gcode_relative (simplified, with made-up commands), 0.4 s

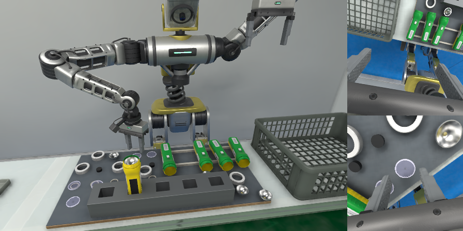R 282 -221 54, 0 0 -100, -50 -86 0, 48. L 326 237 453, 0 0 -100, 0 -100 0, 110. Base. Camera 957 -138 520, -89 10 -44, 12 99 -2

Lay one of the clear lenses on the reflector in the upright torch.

T1 G91 G1 X0.7 Y-0.6 Z-12.2
